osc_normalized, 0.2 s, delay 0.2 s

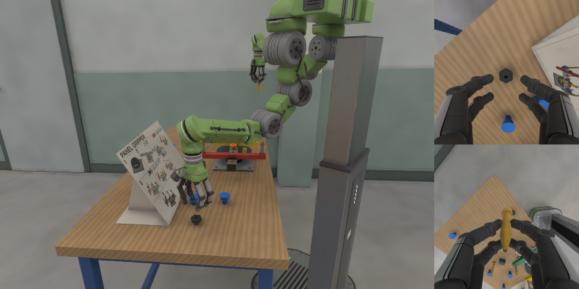R 603 -451 369, 0 0 -100, -100 7 0, 11, tips 19 -13 147, 18 13 147, -18 6 144, -18 -6 144. L 190 560 86, 0 0 -100, 100 -2 0, 45, tips 18 31 146, 18 -31 147, -18 -31 147, -18 31 147. Base. Camera -398 1115 572, 62 -71 -33, -76 -65 -2

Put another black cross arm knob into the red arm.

[0.000, 0.000, 0.000, 0.000, 0.000, 0.000, 1.00, 0.000, 0.000, 0.000, 0.000, 0.000, 0.000, 0.000, 0.000, 0.000, 0.000, 0.000, 0.000, -0.002, 0.005, -0.195, -0.002, 0.003, 0.049, 0.27, 0.000, 0.000, 0.000, 0.000, 0.000, 0.000, 0.000, 0.000, 0.000, 0.000, 0.000, 0.000, 0.000, 0.000, 0.000]
